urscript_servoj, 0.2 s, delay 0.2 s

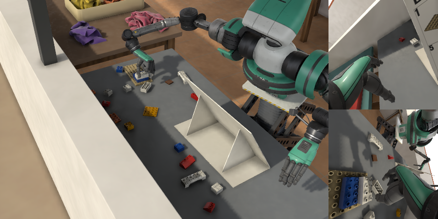R joints 118 99 -110 76 -50 103 27, 359 -533 61, 36 27 -89, -57 82 1, 29, tips 15 16 125, 15 77 125, 6 43 74, -10 40 66, -22 39 60. L joints 13 64 23 127 62 -88 24, 472 364 149, 0 1 -100, -100 0 0, 96, tips 15 12 123, 21 -106 124, 4 -106 125, -13 -107 122, -28 -104 102. Torso joints 149. Base. Camera 1455 725 1189, -54 -56 -63, -72 70 0
servoj([2.0649, 1.7200, -1.9279, 1.3330, -0.8677, 1.7968, 0.4658]) # right
rq_move(177) # right
set_thumb([0.015, 0.016, 0.125]) # right
set_index([0.015, 0.077, 0.125]) # right
set_middle([0.006, 0.043, 0.074]) # right
set_ring([-0.010, 0.040, 0.066]) # right
set_little([-0.022, 0.039, 0.060]) # right
servoj([0.2295, 1.1116, 0.3955, 2.2249, 1.0865, -1.5414, 0.4194]) # left
rq_move(0) # left
set_thumb([0.015, 0.012, 0.123]) # left
set_index([0.021, -0.106, 0.124]) # left
set_middle([0.004, -0.106, 0.125]) # left
set_ring([-0.013, -0.107, 0.122]) # left
set_little([-0.028, -0.104, 0.102]) # left
set_torso([0.149])
set_base([0.000, 0.000, 0.0000])

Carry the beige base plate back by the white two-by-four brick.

servoj([2.0606, 1.6235, -1.8346, 1.3533, -1.0150, 1.9312, 0.7341]) # right
rq_move(178) # right
set_thumb([0.015, 0.017, 0.125]) # right
set_little([-0.021, 0.039, 0.059]) # right
servoj([0.2286, 1.1110, 0.3973, 2.2267, 1.0864, -1.5425, 0.4198]) # left
set_base([0.000, 0.000, 0.0001])
